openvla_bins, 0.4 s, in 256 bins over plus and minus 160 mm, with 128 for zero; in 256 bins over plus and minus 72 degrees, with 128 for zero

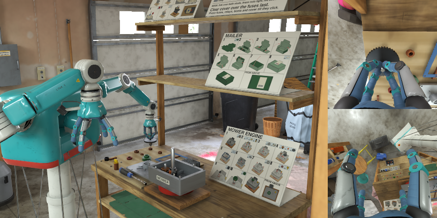R -214 97 1026, 2 98 21, 32 -21 92, 126, tips 0 -73 123, 72 0 123, 0 72 123, -72 0 123. L -90 188 2220, 1 98 21, 100 0 -7, 5, tips 0 9 123, 8 0 122, 0 -9 123, -10 0 123. Base. Camera 751, -2 -98 -21

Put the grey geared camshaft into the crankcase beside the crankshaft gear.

128 128 128 128 128 128 255 128 128 128 128 128 128 128 128 128 128 128 128 147 110 47 128 128 128 0 128 127 127 127 128 127 128 129 127 129 128 127 128 128 128
